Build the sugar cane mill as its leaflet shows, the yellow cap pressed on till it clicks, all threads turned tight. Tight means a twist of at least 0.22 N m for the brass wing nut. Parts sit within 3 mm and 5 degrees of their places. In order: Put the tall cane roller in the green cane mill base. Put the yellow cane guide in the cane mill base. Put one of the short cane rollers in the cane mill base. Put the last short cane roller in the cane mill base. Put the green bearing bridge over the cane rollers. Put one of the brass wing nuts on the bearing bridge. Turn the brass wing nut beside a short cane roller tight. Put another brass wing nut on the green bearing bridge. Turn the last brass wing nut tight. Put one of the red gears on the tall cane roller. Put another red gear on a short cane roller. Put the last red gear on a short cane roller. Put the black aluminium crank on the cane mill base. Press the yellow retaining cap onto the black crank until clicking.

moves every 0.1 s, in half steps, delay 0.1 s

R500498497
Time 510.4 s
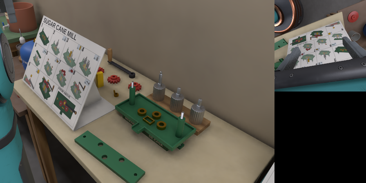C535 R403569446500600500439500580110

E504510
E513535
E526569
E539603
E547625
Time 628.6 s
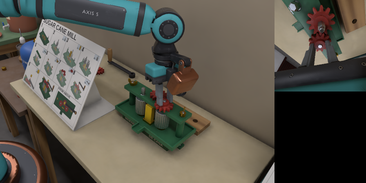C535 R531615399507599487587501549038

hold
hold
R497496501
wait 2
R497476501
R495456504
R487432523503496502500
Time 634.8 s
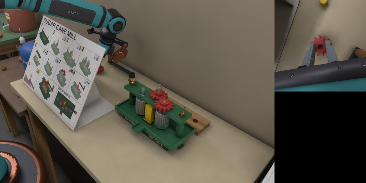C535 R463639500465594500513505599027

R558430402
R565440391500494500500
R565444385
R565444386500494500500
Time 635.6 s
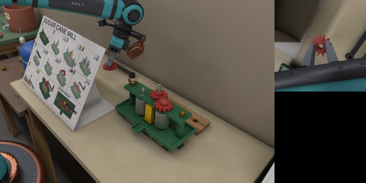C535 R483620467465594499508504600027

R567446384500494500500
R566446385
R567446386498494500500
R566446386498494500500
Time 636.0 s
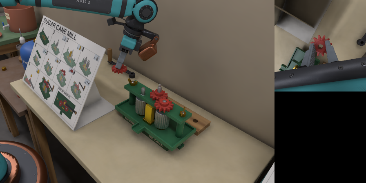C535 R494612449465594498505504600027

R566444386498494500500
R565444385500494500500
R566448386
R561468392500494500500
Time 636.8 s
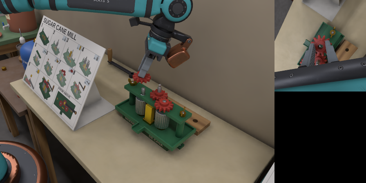C535 R513603416465594497500504600027

hold
hold
hold
hold
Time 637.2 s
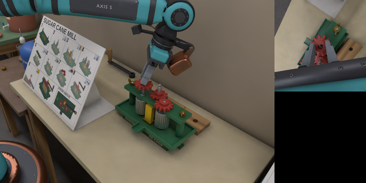C535 R514606415465594496500504600027

hold
hold
R496496502
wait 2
R496506502
R496516504
R496526504500502500500
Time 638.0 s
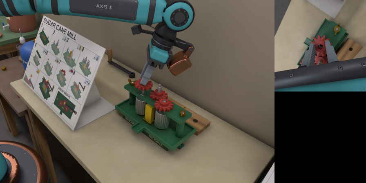C535 R513607415465594496500504600027

R498530502
R498532502
R498530502
R496520502
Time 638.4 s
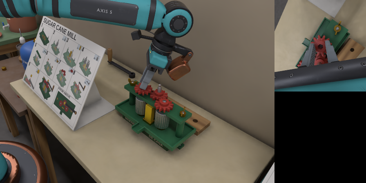C535 R513612416465594496501504600027

hold
hold
hold
R496500500500500500511
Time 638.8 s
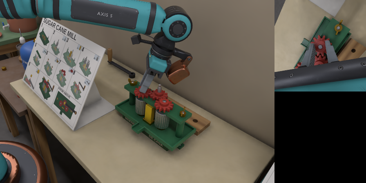C535 R513614416465594496501504600027

hold
hold
hold
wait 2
R498478502
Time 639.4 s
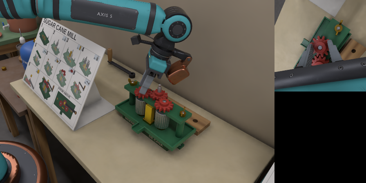C535 R513614416465594496501504600038

R496460506500494498500
R492452524500478496500
R488460546498458492500
R485484570498438490500
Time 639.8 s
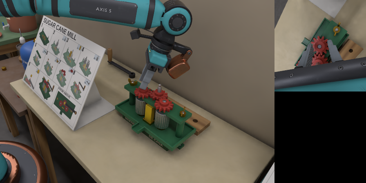C535 R513609418467594493492504600038

R483506585499426488500
R482522592502420488500
R482528595503416488500
R481530596505416487500
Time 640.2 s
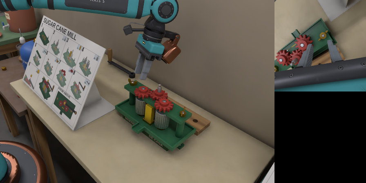C535 R511611432478596482452506587038

R481530597507416488500
R482530598508418489500
R481530599508418488500
R482530601509416489500
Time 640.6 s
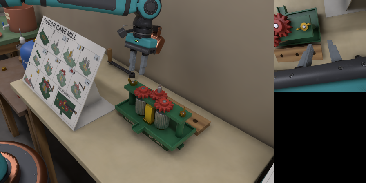C535 R508616448494597478418508557038

R482530603510416490500
R481530604512416493500
R480530602513418495500
R478530605514418496500
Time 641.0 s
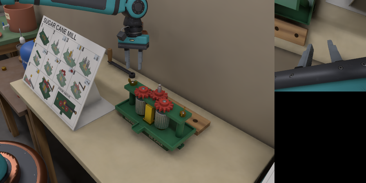C535 R505622464507598484401509514038

R477530605514418496500
R476530605514418497500
R476530604514418499500
R476530605514416501500
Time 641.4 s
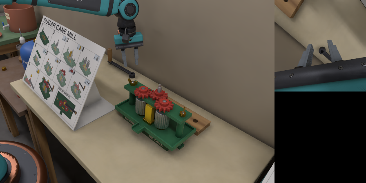C535 R502627481513599495405511470038

R477532602514418502500
R477544591514428504500
R481558575511440504500
R486566549508460503500
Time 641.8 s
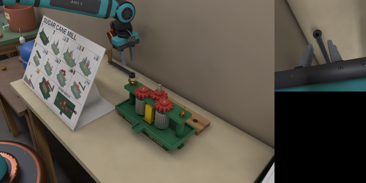C535 R499634496511599507425513435038

R492560528
R496540510
hold
hold
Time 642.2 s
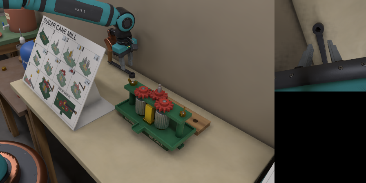C535 R498642499509599509432513428038

hold
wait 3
R500498497
hold
hold
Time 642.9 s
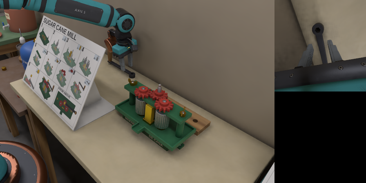C535 R498642499509599510432513428038

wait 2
R500508500500504500500
R501520501500508500500
R501530501
R501534501
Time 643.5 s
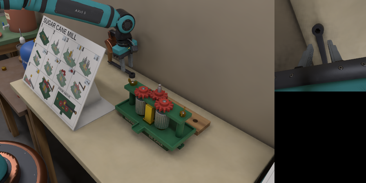C535 R498644499509599509430513430038

R500524500500502500500
hold
hold
hold
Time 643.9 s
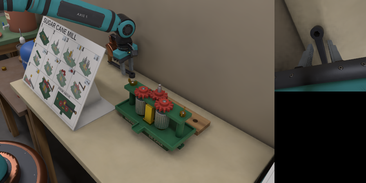C535 R499648499509599509429513431038

R497498500500500500462
hold
hold
hold
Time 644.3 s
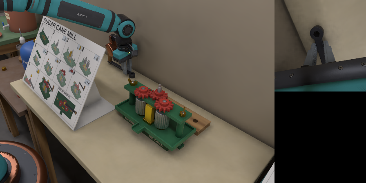C535 R498648499509599509429513431018

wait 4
R499478499
R498456493500504500500
R498432476500518500500
R499418455500538500500
R499422431501558501500
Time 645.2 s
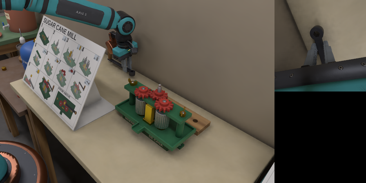C535 R498642498510599508426513434018

R499432411500572500500
R496444400500580500500
R498448396500584500500
R498448395500586500500
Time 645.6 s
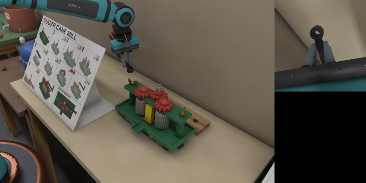C535 R498631484512599504406513468018

R499448394500586500500
R498448394500586500500
R501448396500586500500
R505448399500586500500
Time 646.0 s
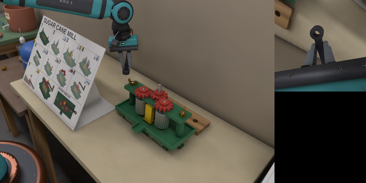C535 R498624467513599499402513514018

R510448402500584500500
R516450404498584501500
R521448406498584501500
R528450409498586501500
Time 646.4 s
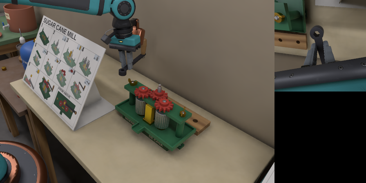C535 R500616452510599493419512558018

R534448411500586500500
R540450413499586499500
R546448417498584499500
R552448419498584499500
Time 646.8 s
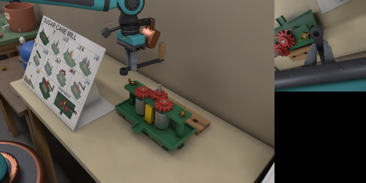C535 R506608438506599489455512588018

R556448422500584500500
R561448424500586500500
R562448426500586500500
R564448426498586500500
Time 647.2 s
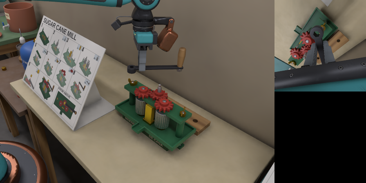C535 R515600425500599488500512599018

R565450426498584500500
R566452427498584500500
R564464430498582501500
R555498441498572501500
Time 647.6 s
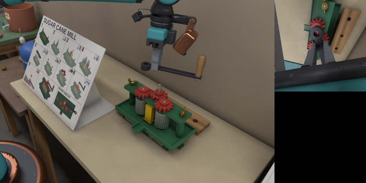C535 R526593413494599489546512588018

R542536454500556500500
R526556471500536500500
R511558485
R503538494
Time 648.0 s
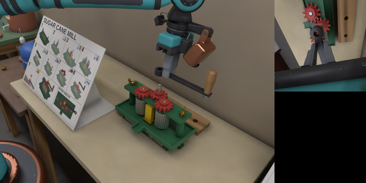C535 R533598406490599492570513570018

hold
hold
R497498500499500499500
hold
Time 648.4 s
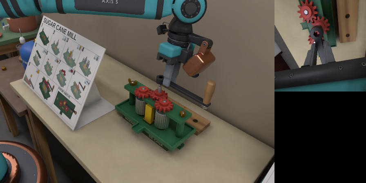C535 R533602406490599492571513569018

hold
R497504500497500497500
R496512501
R496520501497500497500
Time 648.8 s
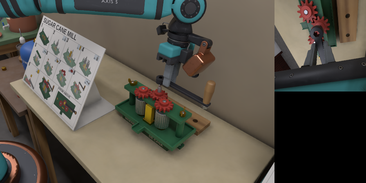C535 R533603405491599491571513569018

R496524501
R497526500
R497526500
R497526500
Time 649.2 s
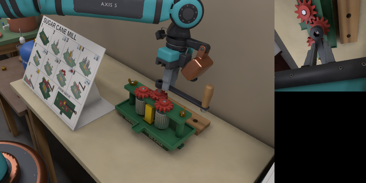C535 R533607406491599490571513569018

R497526500
hold
R497508500
hold
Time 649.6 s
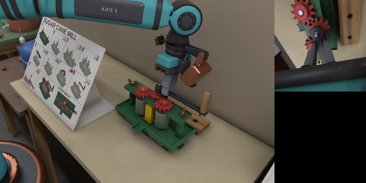C535 R533611406491599490571513569018

hold
R497500500499500501514
hold
R497498500
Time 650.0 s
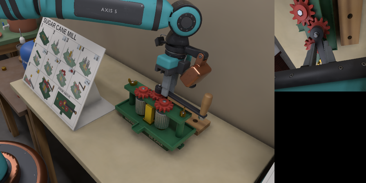C535 R533611406491599490571513569032

hold
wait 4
R496496501
hold
hold
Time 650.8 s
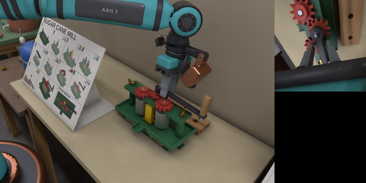C535 R533611406491599490571514569032

R496476501
R494454503
R483430520499498496500
R468420542496496493512
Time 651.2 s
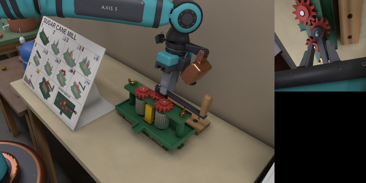C535 R532606406491599490571514569032

R448436574493492487500
R431462597488490483500
R420484612487490482500
R416494617487490482500
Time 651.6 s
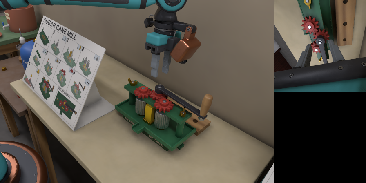C535 R523599420500599484569512572044

R416496617489490480500
R416498618489488480500
R413496618489488480500
R412496617490488480500
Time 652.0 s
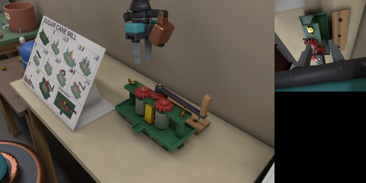C535 R510599438511597478566510575044

R410496616490488479500
R409496615490488479500
R404496613491488479500
R401494610491488479500
